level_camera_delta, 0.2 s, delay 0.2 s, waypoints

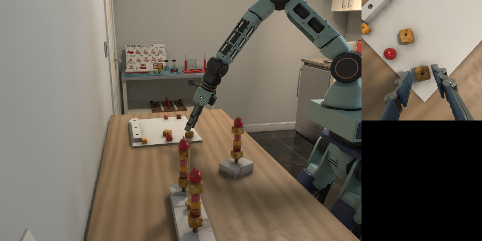R 39 433 1272, -37 92 15, 36 0 93, 44. Base. Camera 504, 0 31 95, 100 1 0

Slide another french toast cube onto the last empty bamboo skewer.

R500521499500500500500 B500500500
